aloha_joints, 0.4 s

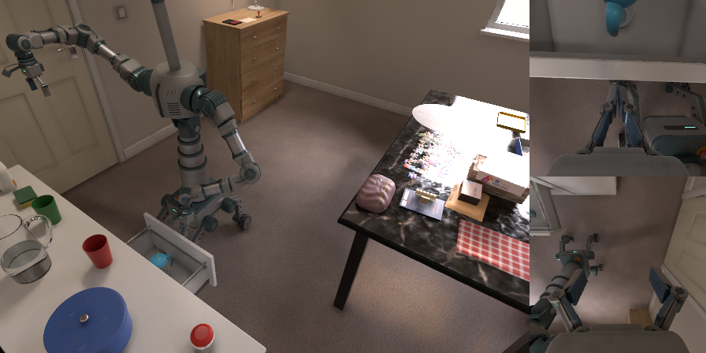R joints 0 118 20 97 119 -97 15, 409 -474 1071, 0 0 -100, 0 -100 0, 96. L joints 10 43 -49 108 18 -66 51, 341 230 496, 25 -1 -97, -4 -100 -1, 1. Torso joints 251. Base. Camera 1022 1101 1735, -66 -40 -64, -54 84 3
[0.171, 0.756, -0.861, 1.885, 0.309, -1.158, 0.887, 0.01, 0.002, 2.057, 0.342, 1.695, 2.077, -1.685, 0.269, 1.00, 0.251, 0.000, 0.000, 0.000]

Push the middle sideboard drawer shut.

[0.220, 0.725, -0.855, 1.828, 0.328, -1.150, 0.853, 0.06, 0.002, 2.057, 0.342, 1.695, 2.077, -1.685, 0.270, 1.00, 0.251, 0.000, 0.000, 0.000]
